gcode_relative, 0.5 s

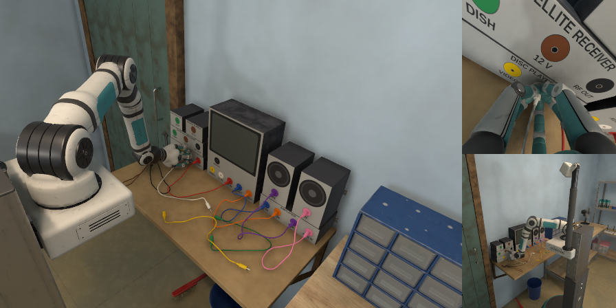R 659 306 47, 91 0 -42, -13 -95 -28, 7, tips 0 -9 146, 9 -2 146, 5 9 147, -8 12 146, -13 -4 147. Base. Camera -96 -623 853, 63 55 -55, 69 -73 7

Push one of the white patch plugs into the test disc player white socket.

G91 G1 X-8.3 Y-0.3 Z-1.5 A0.0 B0.0 C0.0 S8.8
M100 (thumb) 0.0 -25.8 17.1
M100 (index) 32.4 -10.3 27.5
M100 (middle) 21.7 31.3 31.0
M100 (ring) -19.4 30.2 27.2
M100 (little) -36.3 -12.3 29.2
M100 (base) 0.4 0.0 -0.1
